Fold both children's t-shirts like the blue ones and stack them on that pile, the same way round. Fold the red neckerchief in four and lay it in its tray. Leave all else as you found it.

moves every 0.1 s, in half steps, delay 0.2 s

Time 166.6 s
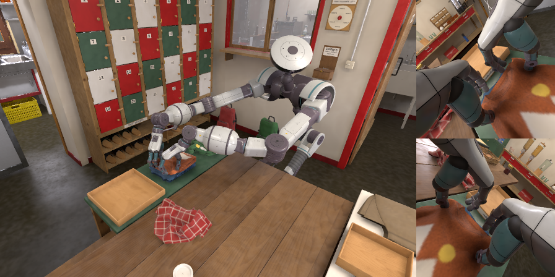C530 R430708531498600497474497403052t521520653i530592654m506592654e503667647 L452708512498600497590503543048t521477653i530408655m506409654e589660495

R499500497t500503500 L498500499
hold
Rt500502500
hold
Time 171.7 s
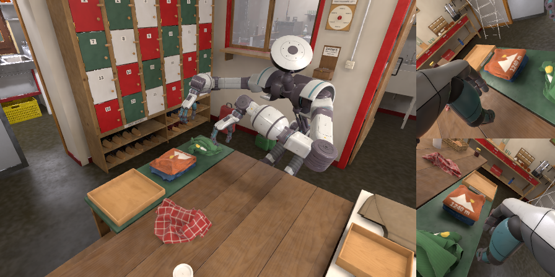C530 R473673604500600499435499424048t521524653i530592654m506592654e517651732 L525673534499600500594501534047t521476653i530408655m506409654e631651466

R493500491t500503500 L490500498t500496500i500503500m500501500
R485500478t500500501i500501500 L476502494t500499500i500501500
R474502458500498500500t500501500i500500501 L457502488500496500500
R463502440502496501500i500499500 L442502484500494500500
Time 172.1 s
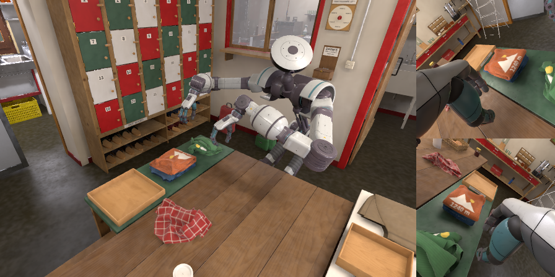C530 R472673604500600500435500424046t521525653i530592654m506591654e517651731 L524673534500600500594500534046t521476653i530409655m506409654e630651466

R455504428503494499500t500501500i500498500 L430504481501494498500e458494517
R454506424501494498500 L425504481501494498500e455492518
R454506424500494500500 L425504481500494500500e454498521
R455506426499494502500 L428506484499494502500e456500522
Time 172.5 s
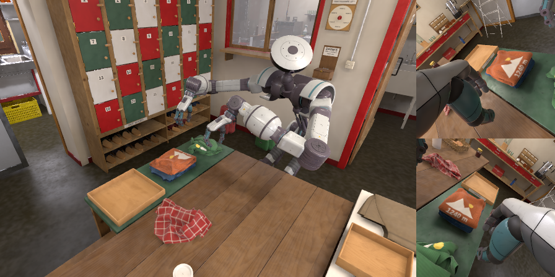C530 R465673592501600501437501422045t521526653i530591654m506591654e510656718 L513674530501600500593499537045t521475653i530409655m506409654e623650469

R457506429499494502500 L431506483501492503500e457498523
R459508432500494500500 L434508482501492503500e460498522
R460510435500494500500 L435510483499494502500
R461512438499494502500 L437510484499494502500
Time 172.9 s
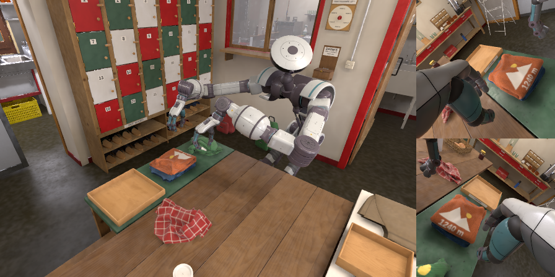C530 R457675579501600501441502420044t521526654i530590654m506591654e504658700 L499675527502600501591498540045t521475653i530409655m506409654e613649474

R463512440499494502500e487496438 L441510485500492500500
R465512444499494502500 L445512487500492500500
R468512449499494502500 L447514486499494502500
R469516450500494500500 L452514486499494502500
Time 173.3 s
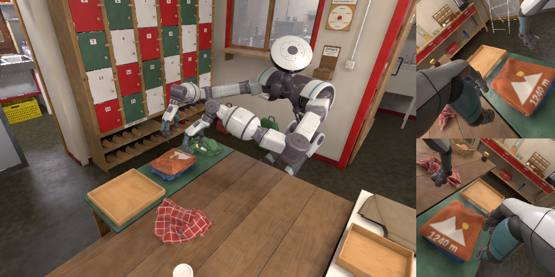C530 R448677563502600502445503417044t521526654i530590654m506591654e500659685 L484677523502600502589497546045t521475653i530409655m506409654e605649479

R470516452500494500500 L453514488502494501500
R473514456500494500500 L456516490500492500500e473498521
R475516461499494502500 L461518490499492502500e477496518
R476516464499494502500 L463516490499494502500
